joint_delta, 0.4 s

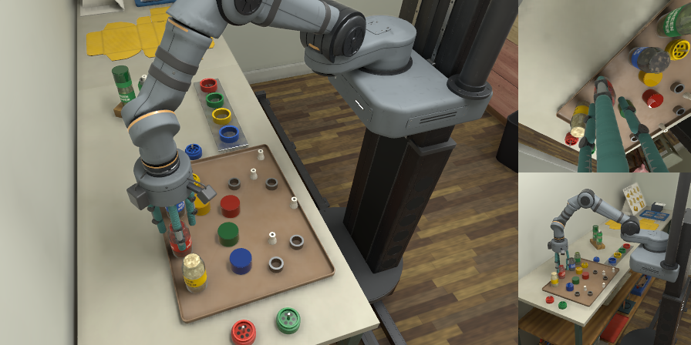R joints -14 -8 52 91 -12 43 11, 600 190 79, 0 -1 -100, 0 -100 1, 59. Torso joints 816. Base. Camera 588 718 766, -21 -67 -71, -95 31 0

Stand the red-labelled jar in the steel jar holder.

R499500507500503490504500 B500500500
